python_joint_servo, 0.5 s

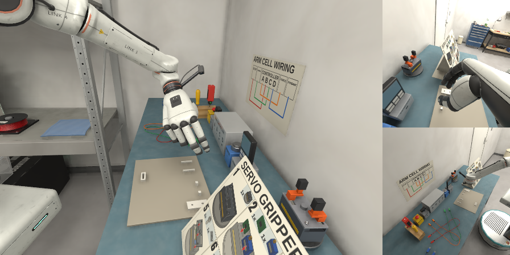R joints -52 33 84 -72 97 129, 578 363 195, 42 4 -90, 12 -99 1, 33, tips 21 39 177, 34 94 178, 9 94 177, -14 57 94, -30 56 84. Torso joints 573. Base. Camera 582 -182 518, -7 90 -44, 100 9 4
arm.servo_j([-0.910, 0.581, 1.472, -1.257, 1.690, 2.247])
arm.gripper.move(0.033)
arm.move_thumb(0.021, 0.039, 0.177)
arm.move_index(0.034, 0.094, 0.178)
arm.move_middle(0.009, 0.094, 0.177)
arm.move_ring(-0.014, 0.057, 0.094)
arm.move_little(-0.030, 0.056, 0.084)
torso.move(0.573)
base.move(0.000, 0.000, 0.000)

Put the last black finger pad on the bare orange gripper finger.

arm.servo_j([-0.916, 0.580, 1.472, -1.251, 1.700, 2.242])
arm.move_little(-0.030, 0.055, 0.084)
